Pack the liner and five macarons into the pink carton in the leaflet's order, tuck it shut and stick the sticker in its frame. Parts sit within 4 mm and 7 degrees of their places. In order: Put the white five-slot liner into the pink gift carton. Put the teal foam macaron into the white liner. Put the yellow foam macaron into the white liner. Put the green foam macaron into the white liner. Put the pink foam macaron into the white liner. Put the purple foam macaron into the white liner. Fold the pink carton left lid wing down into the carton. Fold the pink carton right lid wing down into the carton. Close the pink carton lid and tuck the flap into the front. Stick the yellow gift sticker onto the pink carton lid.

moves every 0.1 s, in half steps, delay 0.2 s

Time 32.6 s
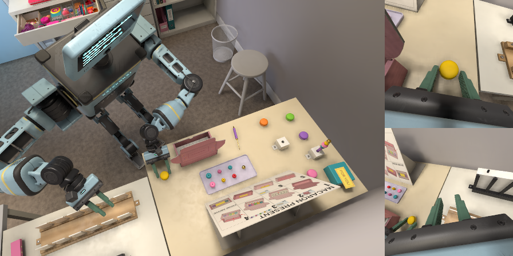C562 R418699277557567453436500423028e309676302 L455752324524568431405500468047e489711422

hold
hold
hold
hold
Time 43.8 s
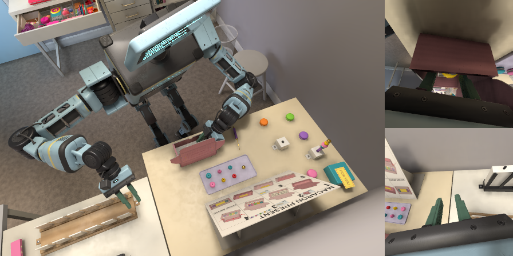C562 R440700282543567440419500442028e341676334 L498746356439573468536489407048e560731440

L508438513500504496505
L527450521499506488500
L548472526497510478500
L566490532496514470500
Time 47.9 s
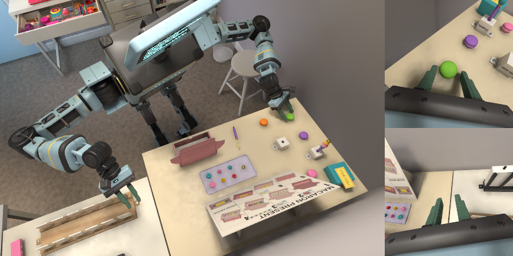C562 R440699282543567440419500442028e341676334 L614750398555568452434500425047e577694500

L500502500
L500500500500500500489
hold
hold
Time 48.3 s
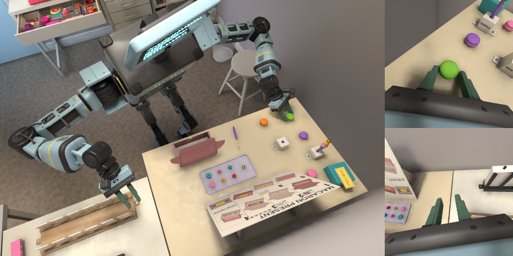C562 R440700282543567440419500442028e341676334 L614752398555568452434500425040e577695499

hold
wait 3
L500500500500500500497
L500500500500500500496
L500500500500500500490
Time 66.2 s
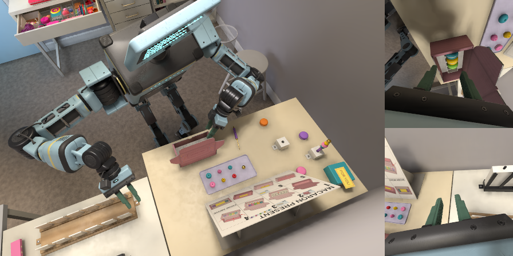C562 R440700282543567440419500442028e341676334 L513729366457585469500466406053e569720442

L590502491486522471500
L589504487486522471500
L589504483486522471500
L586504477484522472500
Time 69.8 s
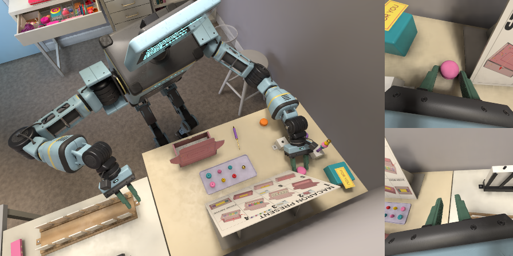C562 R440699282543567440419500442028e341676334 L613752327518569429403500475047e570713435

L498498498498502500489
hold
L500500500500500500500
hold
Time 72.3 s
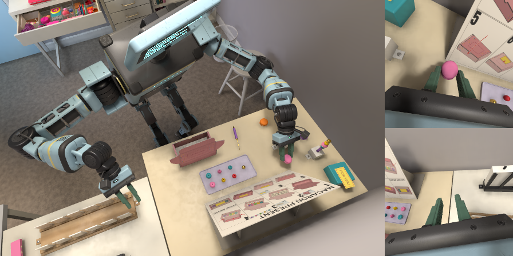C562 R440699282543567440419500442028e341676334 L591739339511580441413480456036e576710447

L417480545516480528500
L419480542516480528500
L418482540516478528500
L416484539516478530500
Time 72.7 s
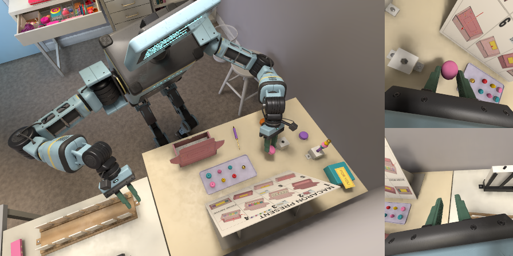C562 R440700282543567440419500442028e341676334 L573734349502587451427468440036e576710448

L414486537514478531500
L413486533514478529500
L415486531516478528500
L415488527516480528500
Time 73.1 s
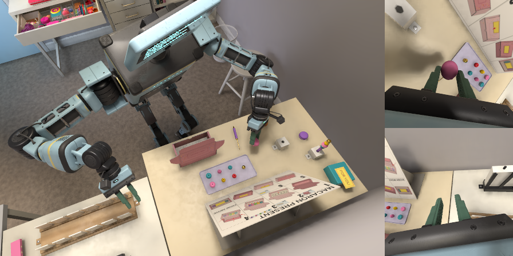C562 R440700282543567440419500442028e341676334 L555731357490591460446461425036e575711447

L414490525514478529500
L414490521514478529500
L414492519514478529500
L415494513514478529500
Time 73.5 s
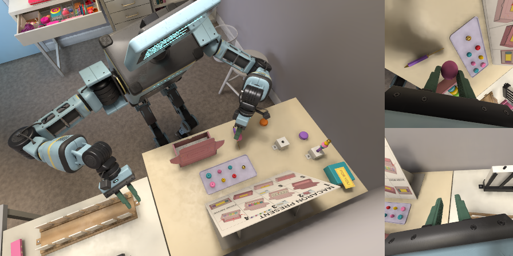C562 R440700282543567440419500442028e341676334 L537728362477591466467460414036e573715443

L416496508514478529500
L416498502514478529500
L417500498513478527500
L416504492513478527500
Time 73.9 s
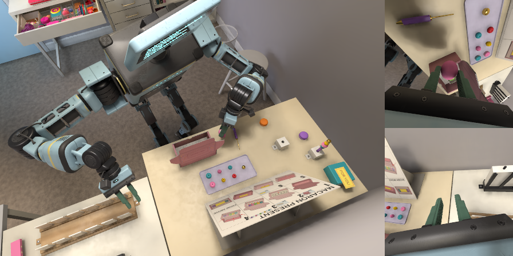C562 R440699282543567440419500442028e341676334 L520727364465589470487464408036e569718439

L418506486514476529500
L421510478512476529500
L422514471511478527500
L427516465511478527500
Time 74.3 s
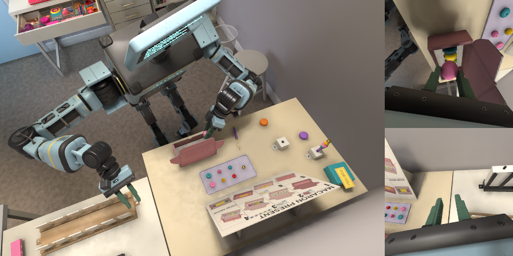C562 R440699282543567440419500442028e341676334 L500728362451582471513474404036e559726431

L433518462511480525500
L452516470506484519500
L471510479503490512500
L487504490
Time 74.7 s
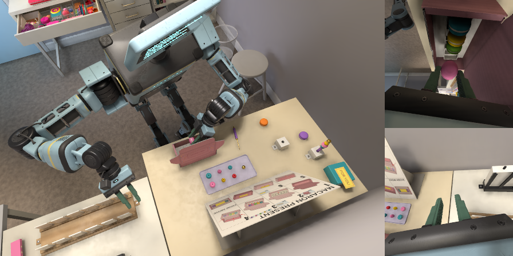C562 R440700282543567440419500442028e341676334 L486731355442575470530485406036e552732427

L496502497500498502500
hold
hold
L502510498
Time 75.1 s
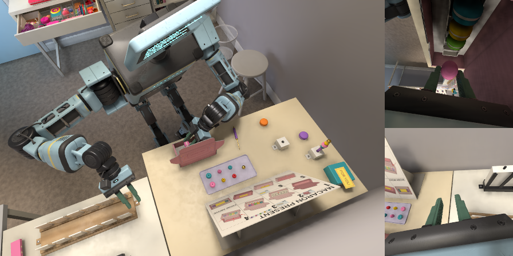C562 R440700282543567440419500442028e341676334 L482733352439573468535489407036e548734426

L500522496
L499538492
L499548490
L501548494
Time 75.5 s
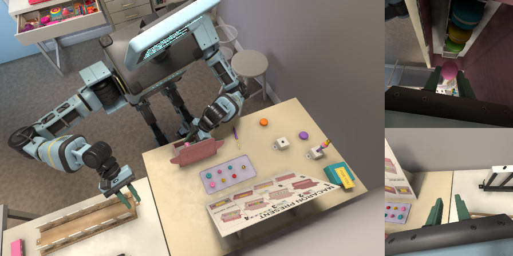C562 R440700282543567440419500442028e341676334 L482736352439573468535489407036e548735427

L500540498
L500528498
L500516498
L500508500
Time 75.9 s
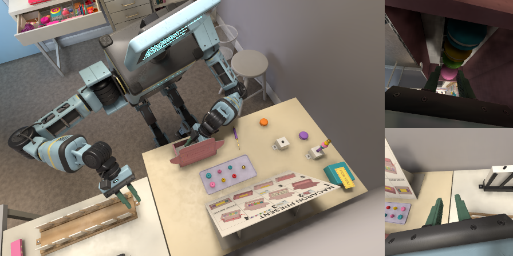C562 R440700282543567440419500442028e341676334 L482745351439573468535489407036e547738430

hold
hold
hold
L500500500500500500512
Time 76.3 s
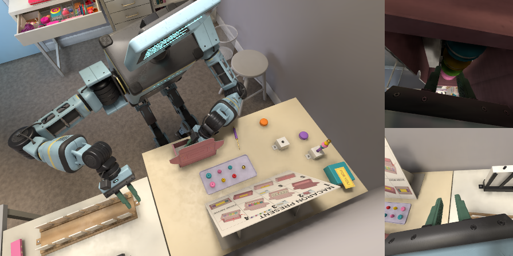C562 R440699282543567440419500442028e341676334 L482747351439573468535489407036e546739431

hold
hold
hold
hold
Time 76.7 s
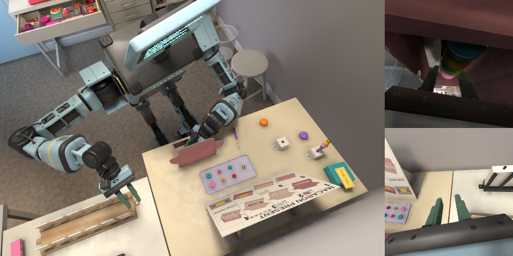C562 R440699282543567440419500442028e341676334 L482747351439573468535489407048e546739431

hold
L500488502
L499472504
L501452508500500498500
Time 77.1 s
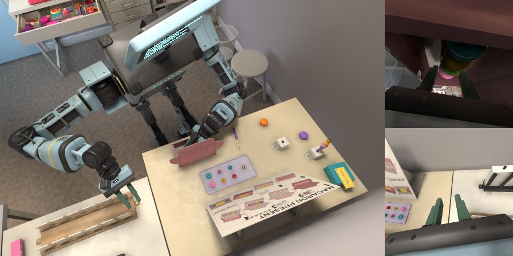C562 R440700282543567440419500442028e341676334 L483746351439573468535489407048e546739431

L505438511500500496505
L525442521497504490500
L548460528494508483500
L573480533493510475500
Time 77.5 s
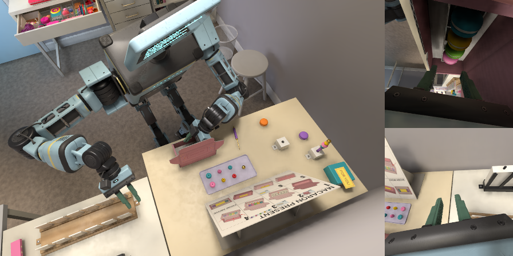C562 R440700282543567440419500442028e341676334 L484735354442574468534486407053e550734427

L587492538492512469500
L595498537490514467500
L597500534490514465500
L596502528492514465500
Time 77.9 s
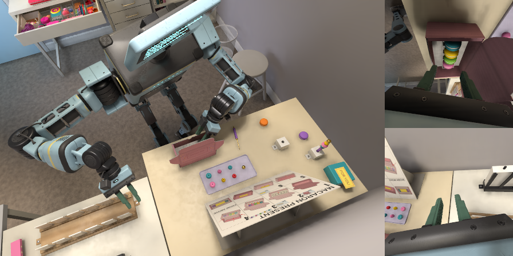C562 R440700282543567440419500442028e341676334 L500732360454582467524476406053e558729432

L598504526494514467500e546460547
L597504522494514467500
L597504520492514465500
L597506518492514465500
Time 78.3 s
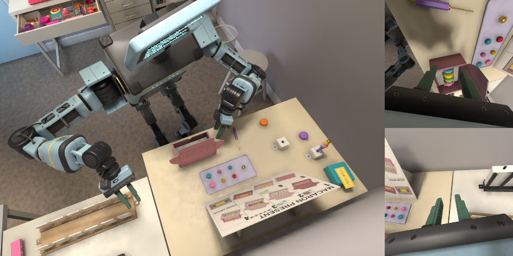C562 R440699282543567440419500442028e341676334 L523732367475590466504465406053e571719445

L597506516494514467500
L596506514494514467500
L594508513494514467500
L594508511494514467500
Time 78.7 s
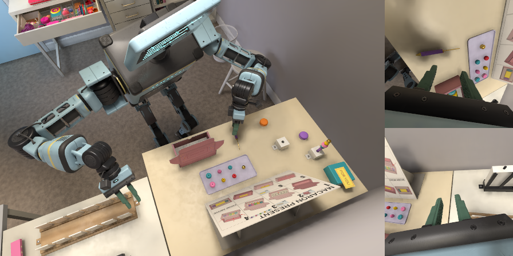C562 R440700282543567440419500442028e341676334 L544733371494592462484462409053e576713456

L594508509492514465500
L594508507492514465500
L594508507494514467500
L591508505494514467500
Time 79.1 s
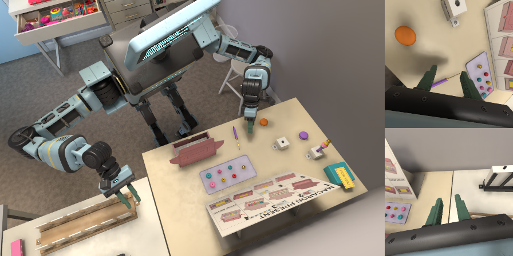C562 R440700282543567440419500442028e341676334 L564735374513589457465464414053e579709467

L591508505494514467500
L589506503494516465500e505478542
L589506503494516465500e503480538
L587506503494516467500
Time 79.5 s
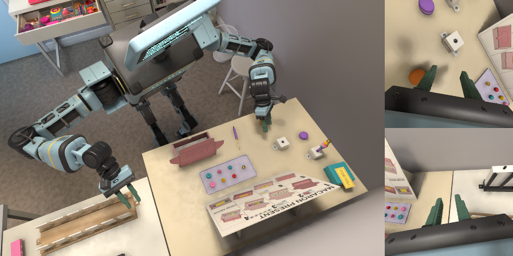C562 R440700282543567440419500442028e341676334 L584737375530582451447472420053e580706476

L587508503494514467500
L587508503496514466500
L585506502496516466500
L581506502494516468500
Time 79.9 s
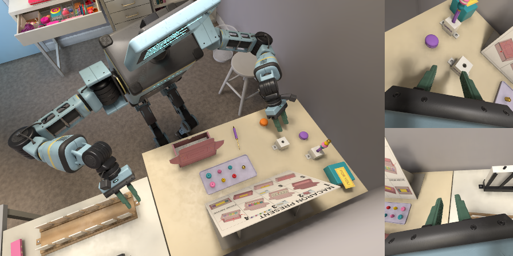C562 R440699282543567440419500442028e341676334 L603738376544571444432485428053e579704483

L573506501494514470500
L555506501497510478500
L534504500498508486500
L516502500
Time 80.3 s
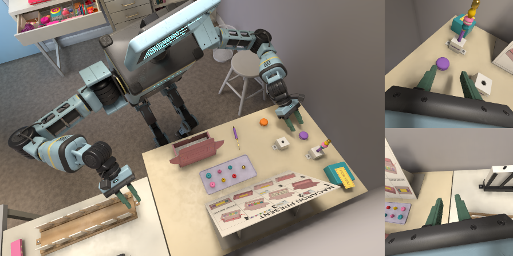C562 R440699282543567440419500442028e341676334 L619739376551559438423498436053e579703486

L504500501
hold
hold
L503508496
L507518491
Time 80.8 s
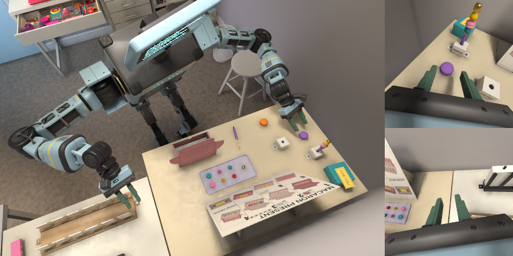C562 R440699282543567440419500442028e341676334 L621740377551558436422500437053e579703487

L512532486
L516540482e499516478
L516542480
L514536482498500498494
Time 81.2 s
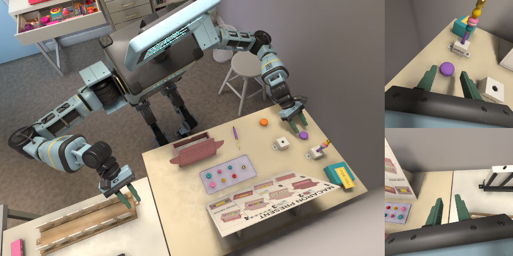C562 R440699282543567440419500442028e341676334 L623745374551558437422500437053e579706483

L510528487
L507518493
hold
hold
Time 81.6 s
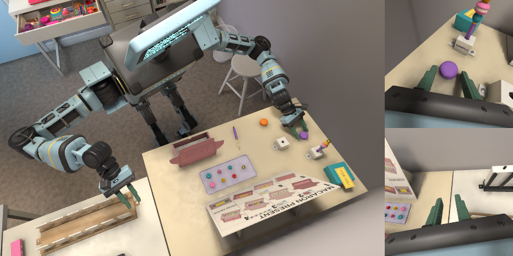C562 R440699282543567440419500442028e341676334 L626752371552557436422500437053e578710480

hold
L502500500500500500489
hold
hold
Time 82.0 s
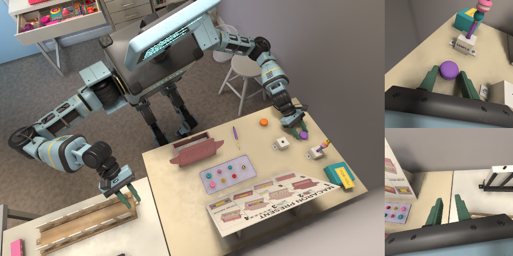C562 R440699282543567440419500442028e341676334 L626752371552557436422500437041e578710480

hold
hold
hold
hold
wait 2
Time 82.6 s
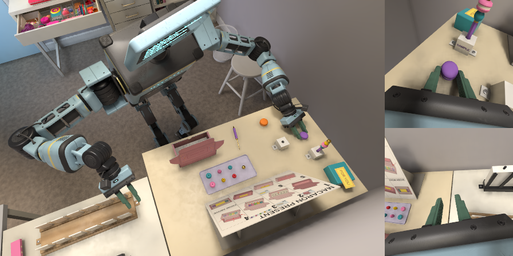C562 R440700282543567440419500442028e341676334 L626752371552557436422500437036e578710480

L500500500500500500497
L500500500500500500496
L500500500500500500509
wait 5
L498500500
hold
hold
hold
L500490500502500502500
L498478500
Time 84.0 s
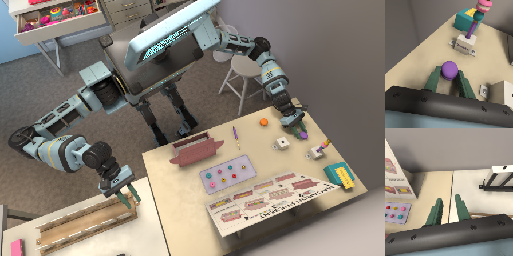C562 R440699282543567440419500442028e341676334 L625752371552557436422500437036e578710480

L486464498501496508500
L471458497500492516500
L457456495501490524500
L447462494504488530500
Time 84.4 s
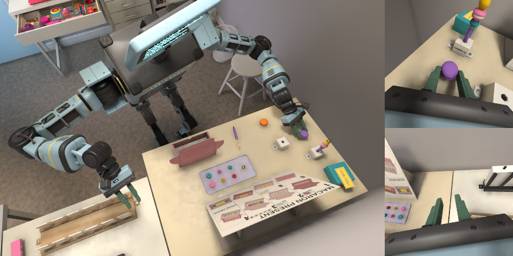C562 R440699282543567440419500442028e341676334 L623745371550561438424496435036e579707480

L440464491504486534500
L438468491502486536500
L438470491502486534500
L438470491502486534500e505490473
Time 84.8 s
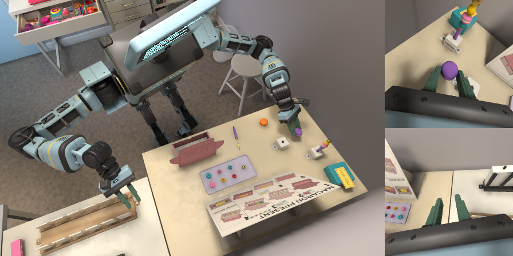C562 R440700282543567440419500442028e341676334 L612738369541571443433482428036e580706477

L438472491502484536500
L440472491504484536500
L438474489504486534500
L438476489502486534500
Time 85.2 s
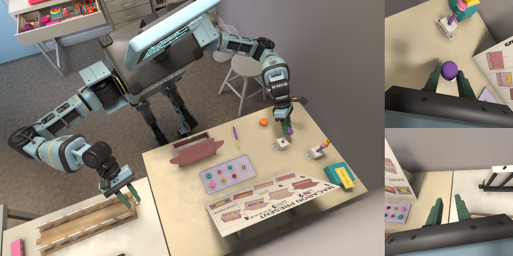C562 R440699282543567440419500442028e341676334 L597731367526582449451465420036e581704470

L438478489502484534500
L440478491502484534500
L440478489502486534500
L440478489502486536500
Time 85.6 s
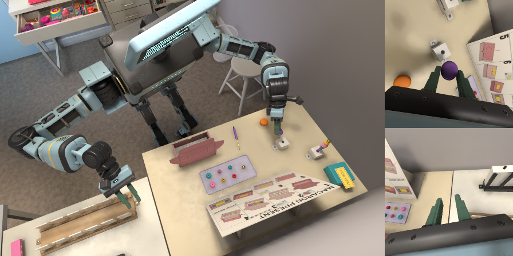C562 R440700282543567440419500442028e341676334 L585727365512587451467457416036e581704465

L440480489502484536500
L442480489502484534500
L442480489502486534500
L442478489502486534500
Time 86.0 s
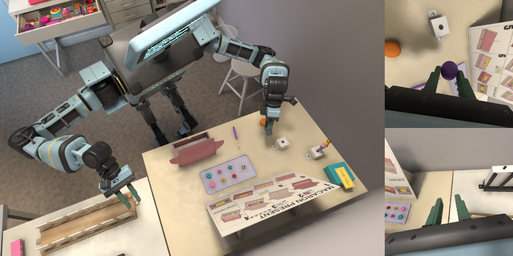C562 R440699282543567440419500442028e341676334 L571722362492588453492452412036e580706457

L444480489502486534500e496504482
L448482490502486530500
L463486493501490522500
L477490495500494516500
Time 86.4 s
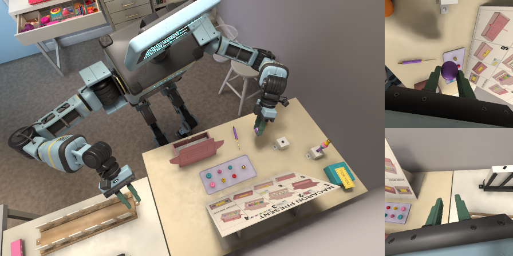C562 R440700282543567440419500442028e341676334 L559717359476585452513454412036e579707453

L490496497
hold
hold
hold
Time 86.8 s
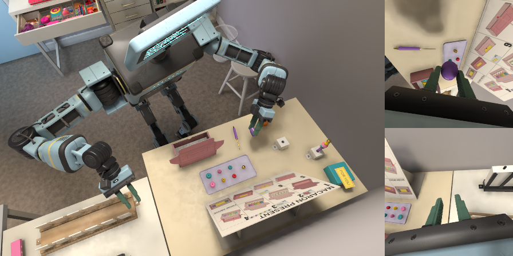C562 R440699282543567440419500442028e341676334 L556716359472583451519455413036e578708452

B497498500
B489493500
B477487499
B464480498
B455474498
